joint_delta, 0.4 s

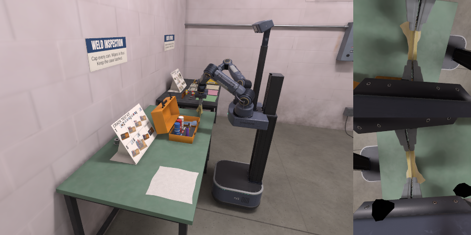R joints 45 49 52 105 -47 51 -62, 452 -183 146, 0 37 -93, 100 2 0, 2. L joints -15 62 29 87 -48 55 -22, 451 -94 145, 1 -10 -99, -100 -1 -1, 2. Torso joints 594. Base. Camera 215 1754 804, 23 -89 -40, -97 -26 2

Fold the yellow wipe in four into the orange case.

R474463529496540532521501 L519446520514529537473501 B500500500
